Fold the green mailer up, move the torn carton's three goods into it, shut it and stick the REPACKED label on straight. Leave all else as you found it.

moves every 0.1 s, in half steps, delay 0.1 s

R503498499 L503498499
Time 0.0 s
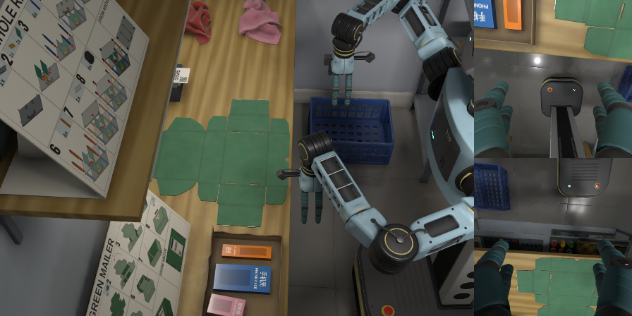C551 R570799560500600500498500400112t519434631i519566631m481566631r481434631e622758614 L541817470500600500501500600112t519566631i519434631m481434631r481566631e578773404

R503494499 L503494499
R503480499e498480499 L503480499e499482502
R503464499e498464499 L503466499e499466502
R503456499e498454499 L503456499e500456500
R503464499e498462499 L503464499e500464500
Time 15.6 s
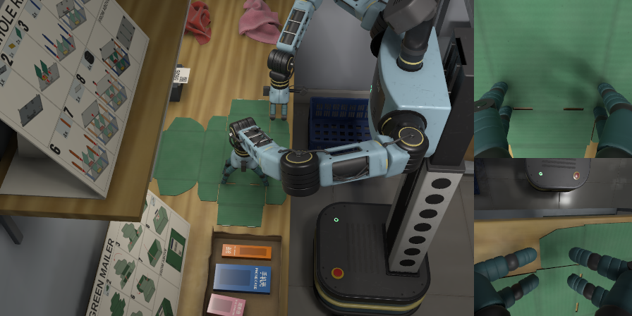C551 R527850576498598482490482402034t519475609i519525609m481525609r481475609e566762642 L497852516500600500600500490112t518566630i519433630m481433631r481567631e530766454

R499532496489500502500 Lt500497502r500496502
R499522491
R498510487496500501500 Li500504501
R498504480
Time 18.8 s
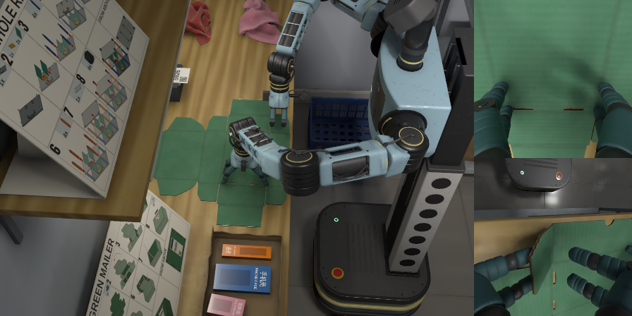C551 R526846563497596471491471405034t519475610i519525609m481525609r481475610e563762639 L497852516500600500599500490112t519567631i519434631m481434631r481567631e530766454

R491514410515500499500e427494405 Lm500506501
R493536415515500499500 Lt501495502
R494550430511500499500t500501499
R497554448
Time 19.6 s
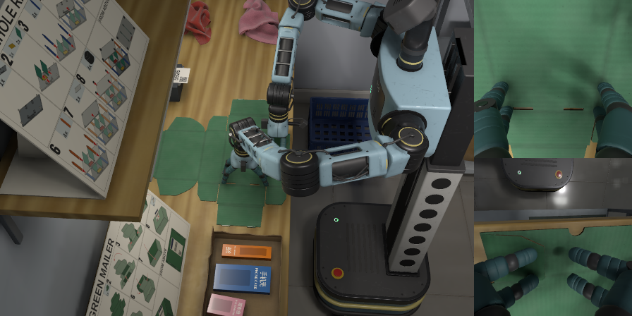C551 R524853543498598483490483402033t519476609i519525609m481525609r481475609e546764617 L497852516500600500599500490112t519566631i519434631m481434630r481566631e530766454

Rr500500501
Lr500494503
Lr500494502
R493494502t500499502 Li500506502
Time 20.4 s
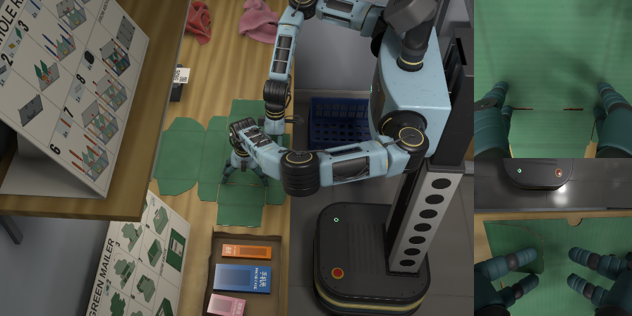C551 R520850544498598483491483402034t519475611i519525609m481525609r481475610e547763617 L497852516500600500599500490112t519566631i519434631m481434631r481566631e530766454

R400478563r500500499
R401490578t500500499
R409498591
R417504600 Lt501496503r500493503
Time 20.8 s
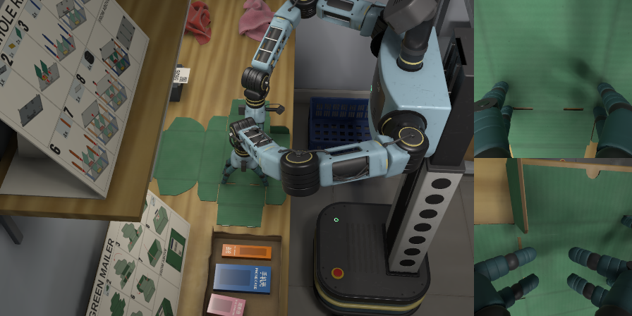C551 R507846552499598483491483402034t519474611i519525609m481525609r481475609e548764620 L497852516500600500599500490112t518566631i519434631m481434631r481566631e530766454

R420506603499500502500
R417510598497500501500 Li500506501
R408516589493500502500
R406518575489500502500
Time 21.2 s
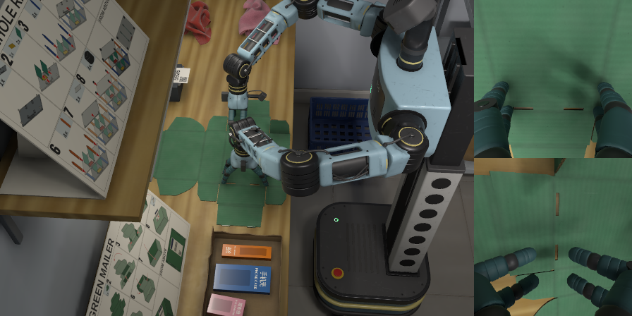C551 R491847570499598481491481402034t519474610i519525609m481525609r481475609e550767624 L497852516500600500599500490112t519567632i519434631m481434631r481566631e530766454

R408520563488500504500
R427528545490500503500 Lt500494501
R454544522
R478546503497502501500
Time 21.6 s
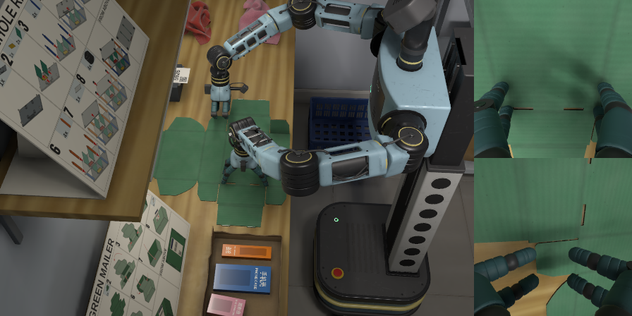C551 R479850579498597475491475403034t519474610i519525609m481525609r481475609e548774619 L497852516500600500599500490112t519566632i519434631m481434631r481566631e530766454

R492536493
R496518486 Li500505503m500506502
R498506480
R498502480
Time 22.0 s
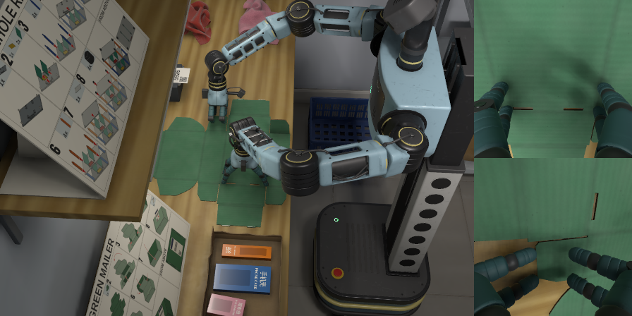C551 R476855579498597474491474404034t519475609i519525609m481525609r481475609e546778616 L497852516500600500599500490112t518566631i519434631m481434631r481566631e530766454

R499498485 Lt501495502
R498494487 Li500506502r500493502
R498488487502498501500t500501500
R498480487504498499500r500501500
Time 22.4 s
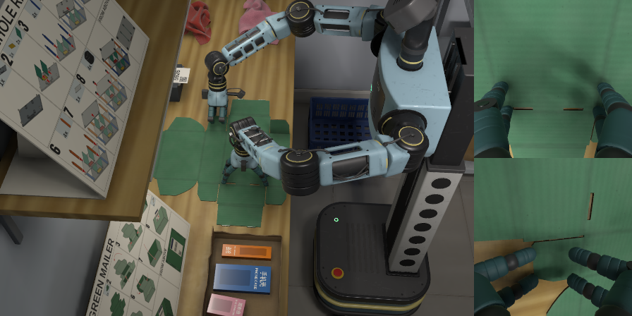C551 R476855578498597475490475404034t519474610i519525609m481525609r481474610e546778615 L497852516500600500599500490112t519566631i519434631m481434631r481566631e530766454

R500470483506500500500 Lt501495502i500506502
R501464479507500498500
R500462475509500499500r500502498
R498462468509500499500t500503498
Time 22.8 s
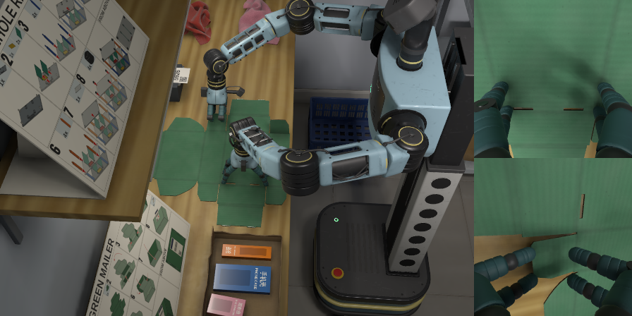C551 R476850577498598478491478403035t519474611i519525609m481525609r481473611e546775615 L497852516500600500600500490112t519566631i519434631m481434631r481566631e530766454

R499466461509500499500r500503498
R498470457509500499500
R497476453509500499500
R498478463t500502499r500502499
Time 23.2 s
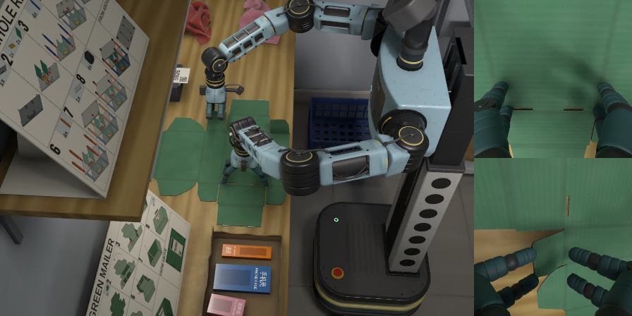C551 R475844573498599484491484402034t519475609i519525609m481525609r481475609e544771612 L497852516500600500600500490112t519566631i519434631m481434631r481566631e530766454

R501480485498500499500
R504490514489500501500 Lr500493503
R505506540482500502500 L503518499
R506528555478500503500t500499501r500499501 Li500507502
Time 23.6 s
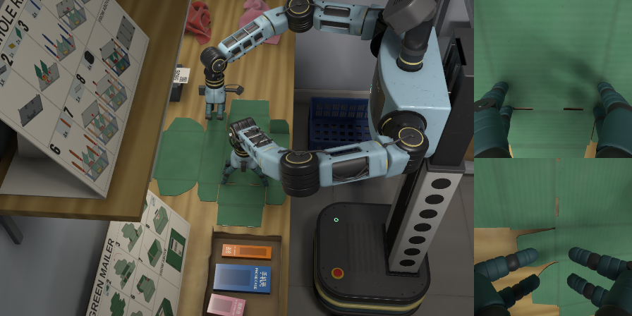C551 R475841571498599484491484402032t519477608i519525609m481525609r481476608e544769611 L497852516500600500600500490112t519566631i519434631m481434631r481566631e530766454

R506550557478500501500 Lt500495502
R506562544480500502500
R502566524
R501550496491500501500t500499500 Li500506503
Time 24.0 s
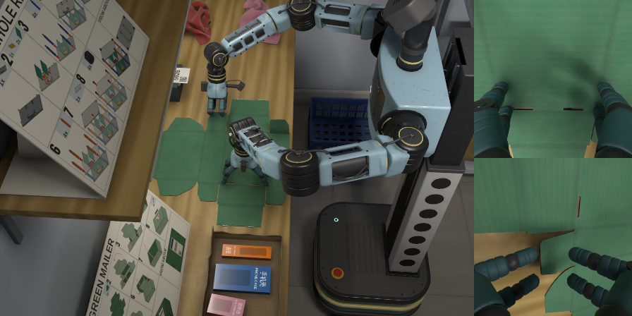C551 R476847579498596473491472404033t519476609i519525609m481525609r481476609e547774618 L497852516500600500600500490112t519566631i519434631m481434631r481566631e530766454

R497522465
R496488446499500502500
R494458437502502505500
R491446433505502510500e492458487
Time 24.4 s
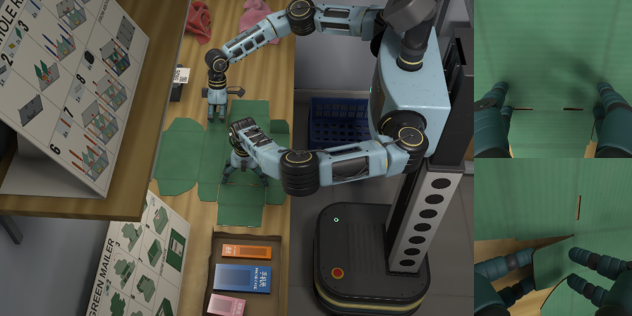C551 R476851575497595469491469405034t519475609i519525609m481525609r481475609e547777617 L497852516500600500600500490112t519566631i519434631m481434631r481566631e530766454

R492448425509504516500
R491466416514504520500 Lt500496501i500507502
R491486410517504523500 Lr500493502
R491510410518502521500
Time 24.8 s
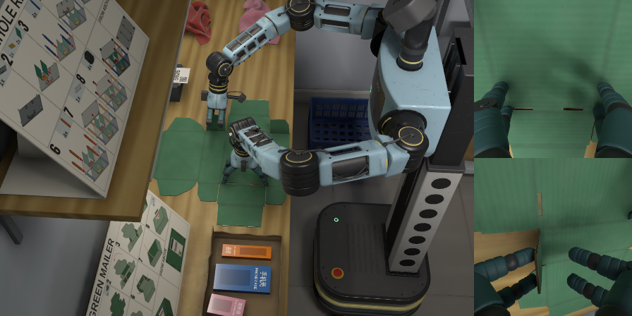C551 R474844565490596474492473404034t519475609i519525609m481525609r481475610e545771614 L497852516500600500600500490112t519566631i519434631m481434631r481566631e530766454

R492532415516502516500 Lt500496502
R493546428512502508500
R495552447
R497544467
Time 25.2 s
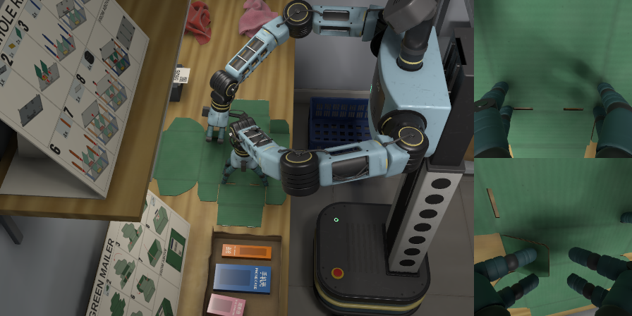C551 R473849551480597483493481402034t519475609i519525609m481525609r481475610e542770604 L497852516500600500600500490112t518566631i519434631m481434631r481566631e530766454

Rt500500501
R500514494501500503500
hold
hold
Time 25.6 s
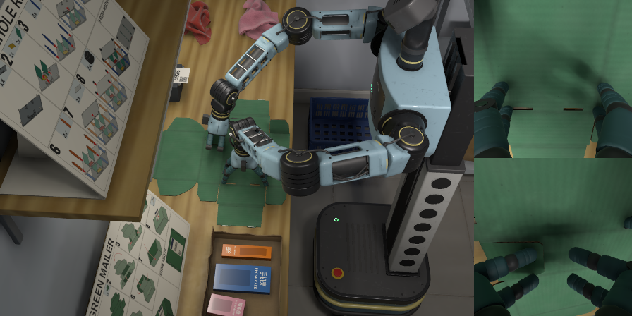C551 R472852548479597485493483402033t519475609i519525609m481525609r481475610e541773599 L497852516500600500600500490112t518566631i519434631m481434631r481566631e530766454

Lr500493503
hold
R502500501498500499500t500488511i500511509m500511509r500489509
R504488506499500497500t500475522i500524522m500524522r500477522
R506480513t500467523m500522519r500478519
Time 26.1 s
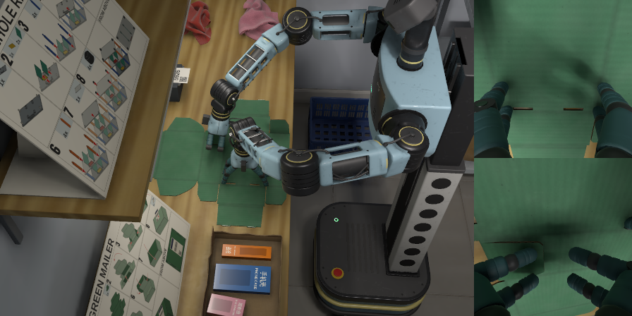C551 R472852548479597485493483402035t519475610i519526611m481526611r481473611e541773599 L497852516500600500600500490112t518566631i519434631m481434631r481566631e530766454

R507480523499500496500t499471518i500515512 Li500507503
R508488532t499474508i500508504m500508504r500491504 Lt501497501r500494502
R507488536499500496500t500481500m500505502 Lm500507503
R506482538501500496500t500490498r500497501
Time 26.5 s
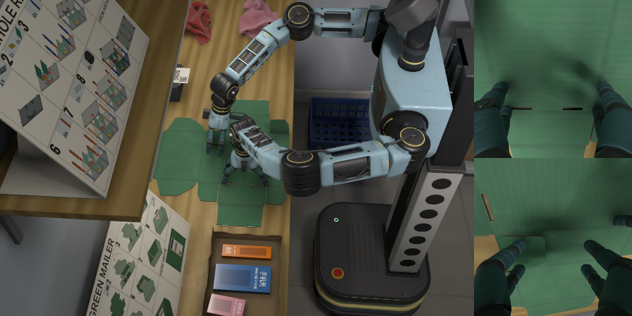C551 R474846550482597486492484402081t518452635i519549631m481548630r481451630e541769601 L497852516500600500600500490112t519565632i519434631m481434631r481565632e530766454

R507476536506500496500t501495498i500501500 Lr500494502
R505482540510500497500t501500498
R504488544512500496500t501505498 Lm500506502
R503494546515502494500 Lt500496501i500505502
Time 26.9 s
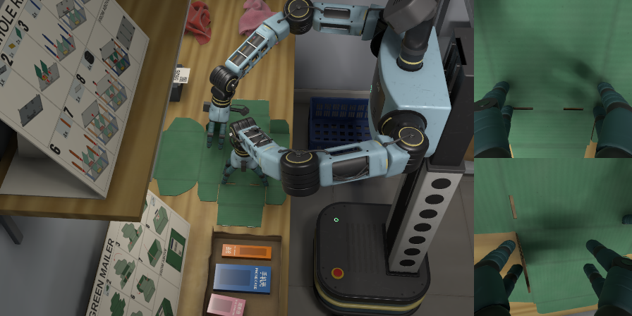C551 R475844556484598488492487401092t518443632i519551631m481552631r481448631e542767606 L497852516500600500600500490112t519566631i519435632m481434631r481566631e530766454

R503498546515502494500t500504499
R504498544515502494500
R503500541514500496500
R503500535512500496500 Li500505501
